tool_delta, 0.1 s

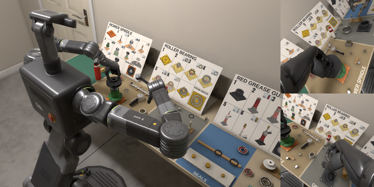R 55 851 947, -29 94 18, 53 0 85, 19, tips 15 23 124, 15 71 125, 6 43 74, -10 40 66, -22 39 60. L -159 884 1159, 3 99 -12, -97 0 -23, 16, tips 15 -25 124, 15 -67 125, 6 -45 62, -10 -43 55, -22 -42 50. Base. Camera 1054, 0 65 76, 100 0 0

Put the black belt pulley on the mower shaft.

R500500500500500500499t500500500i500500500m500500500r500500500l500500500 L498500515500500500485t502476493i504523492m500500500r500500500l500500500 B500500500
